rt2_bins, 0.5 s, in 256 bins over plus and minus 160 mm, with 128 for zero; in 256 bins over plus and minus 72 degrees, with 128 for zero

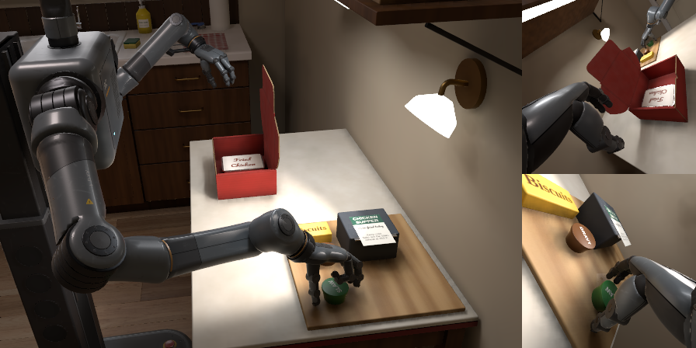R 573 -341 36, 20 -24 -95, 94 34 11, 81, tips 17 -3 124, 28 94 125, 6 94 124, -13 40 67. L 411 492 235, 31 -14 -94, -62 72 -31, 62, tips 17 -8 124, 27 -86 125, 6 -86 125, -13 -40 67. Base. Camera 312 -1103 770, 12 86 -49, 99 -16 -3

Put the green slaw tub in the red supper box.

0 128 128 127 128 128 128 93 128 134 127 127 120 128 128 120 128 128 128 129 128 128 128 128 128 128 90 128 128 128 128 128 128 128 128 128 128 128 128 128 128 128
